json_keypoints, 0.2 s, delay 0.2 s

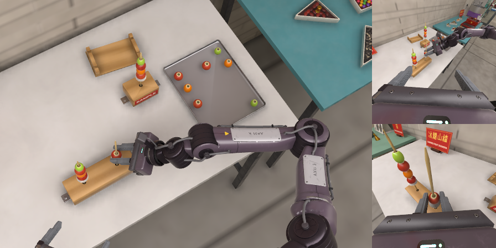R 610 -149 962, 72 38 -58, 47 -88 1, 28. L 488 102 1174, 21 -81 -54, -95 -29 8, 110. Base. Camera 253 191 2405, 17 -35 -92, -78 -62 9
{"right": {"points": [523.9, -194.1, 1031.3, 599.0, -127.1, 961.6, 621.8, -169.9, 961.9]}, "left": {"points": [463.3, 199.4, 1239.4, 426.0, 82.8, 1179.1, 549.9, 120.9, 1168.8]}, "base": [0.0, 0.0, 0.000]}

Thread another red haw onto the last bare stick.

{"right": {"points": [523.5, -194.5, 1017.3, 594.7, -120.0, 947.6, 625.5, -177.8, 948.0]}, "left": {"points": [463.2, 199.2, 1239.4, 426.0, 82.6, 1179.1, 549.8, 120.8, 1168.9]}, "base": [0.2, 0.0, 0.000]}
